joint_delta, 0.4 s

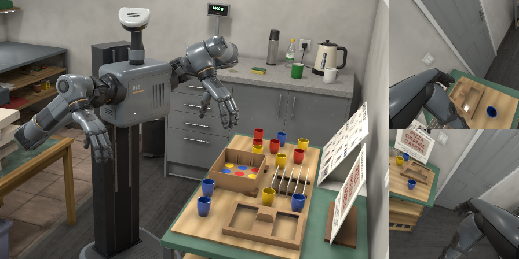R joints -13 60 48 136 75 -99 20, 397 -438 264, 0 0 -100, 100 0 0, 96, tips 17 -13 122, 29 106 123, 6 107 125, -18 107 121. L joints 111 28 -69 62 -104 87 -122, 601 -114 357, 0 0 -100, -100 0 0, 96, tips 17 13 122, 29 -106 123, 6 -107 125, -18 -107 121. Torso joints 635. Base. Camera 1513 -1164 878, -64 67 -37, 71 70 5

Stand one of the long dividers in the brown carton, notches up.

R499499501501500500499500 L501500500501500500501500 B500500629
